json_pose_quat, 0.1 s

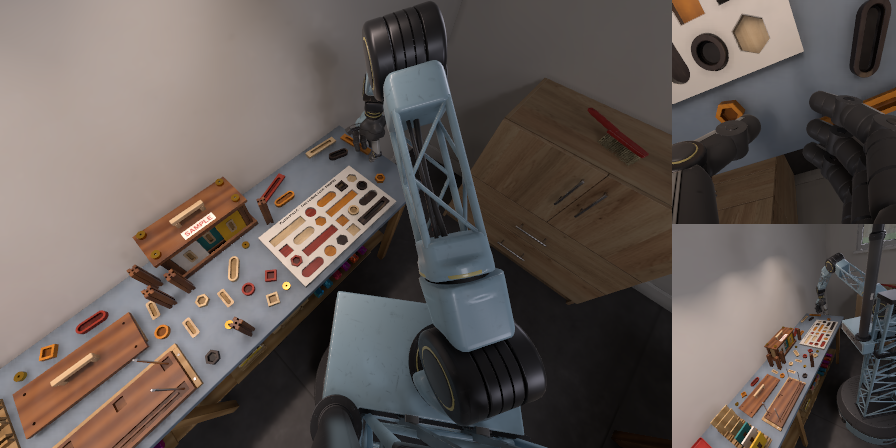R 817 200 878, 0 0 -100, 87 49 0, 46, tips 0 -36 176, 30 33 178, 0 34 178, -30 33 178. Base. Camera 5 213 1723, 48 7 -87, 14 -99 0
{"arm": {"position": [0.817, 0.200, 0.878], "rotation": [0.001, 0.504, 0.864, -0.002], "gripper": 0.046, "thumb": [0.000, -0.036, 0.176], "index": [0.030, 0.033, 0.178], "middle": [0.000, 0.034, 0.178], "ring": [-0.030, 0.033, 0.178]}, "base": [0.000, 0.000, 0.000]}

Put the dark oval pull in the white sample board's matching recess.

{"arm": {"position": [0.841, 0.269, 0.861], "rotation": [0.000, 0.479, 0.878, 0.002], "thumb": [0.000, -0.036, 0.175], "ring": [-0.030, 0.034, 0.178]}}
